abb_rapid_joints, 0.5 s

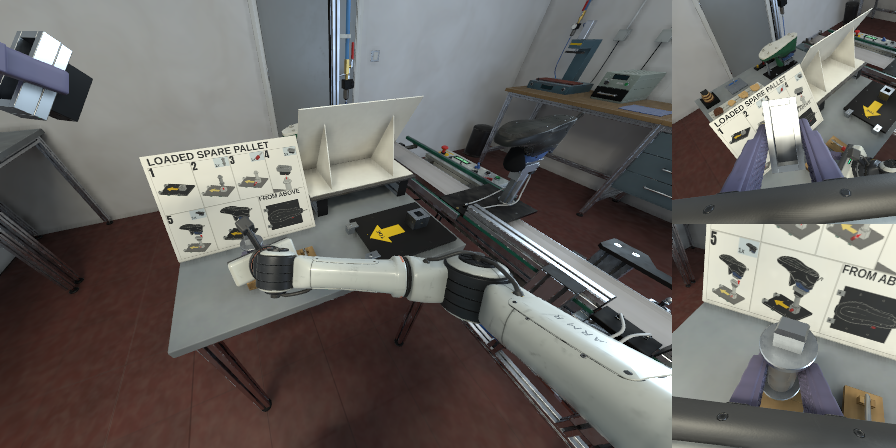R joints 63 1 -86 85 -164 61 65, 564 176 75, 70 41 -59, 50 -87 -1, 34. L joints 86 63 -23 115 -93 100 27, 466 296 481, 77 -28 -57, -34 -94 0, 40. Torso joints 364. Base. Head -5 41. Camera 154 -7 521, 75 -6 -66, -8 -100 0
T_ROB_R: MoveAbsJ [63.2,0.7,-85.7,84.7,-164.0,61.1,65.2], vmax, fine, tool0;
T_ROB_R: g_MoveTo 34.2;
T_ROB_L: MoveAbsJ [85.8,63.2,-23.4,114.9,-92.8,99.9,26.6], vmax, fine, tool0;
T_ROB_L: g_MoveTo 39.8;
Set_torso [364.3];
Set_base [0.0,0.0,0.0];
Set_head [-4.6,41.3];

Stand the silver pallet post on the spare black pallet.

T_ROB_R: MoveAbsJ [65.4,0.9,-83.9,87.0,-161.4,63.9,63.9], vmax, fine, tool0;
T_ROB_R: g_MoveTo 24.1;
T_ROB_L: MoveAbsJ [85.9,63.3,-23.3,115.0,-92.8,99.9,26.7], vmax, fine, tool0;
T_ROB_L: g_MoveTo 29.7;
